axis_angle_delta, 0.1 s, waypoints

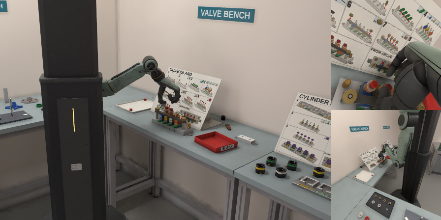R 84 -491 119, -1 2 -100, 16 -99 -2, 14, tips 22 33 129, 23 80 130, 8 53 89, -13 48 79. Base. Camera -1638 -73 666, 93 -21 -31, -22 -98 3

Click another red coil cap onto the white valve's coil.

position: 6.0 4.6 -1.3; rotation: -0.01 0.01 -1.00 9.1; gripper: 1.5; thumb: 0.0 -0.1 -0.1; index: 0.0 0.0 0.0; middle: 0.0 0.0 0.0; ring: 0.0 0.0 -0.1
base: 0.0 0.0 0.0
